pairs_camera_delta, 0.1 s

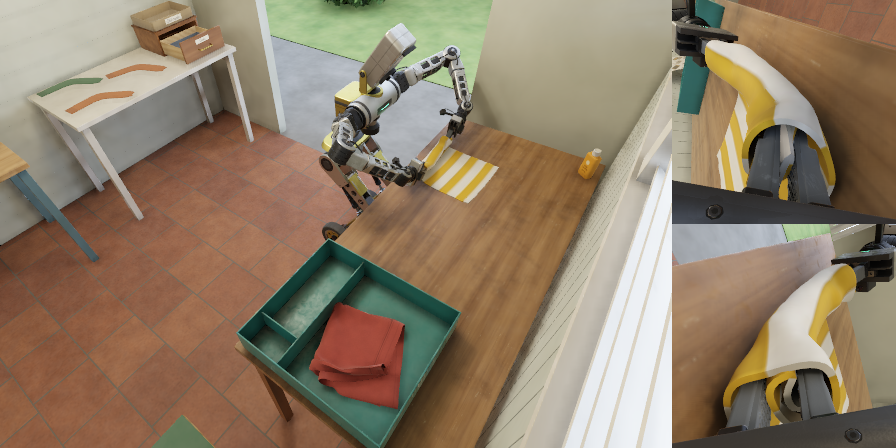R 386 -250 1728, 56 -29 77, 29 -80 -52, 19. L 520 -390 1844, -52 83 -18, 17 30 94, 8. Base. Camera 1180, -5 -67 -74

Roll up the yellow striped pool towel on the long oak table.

R: position x=-1 y=+1 z=+0 rotation rx=-0.6 ry=+0.3 rz=-0.9 grip=+4 | L: position x=+0 y=+0 z=+0 rotation rx=+0.1 ry=+0.1 rz=+0.0 grip=-1 | base forward=+0 left=+0 turn_left=+0.0
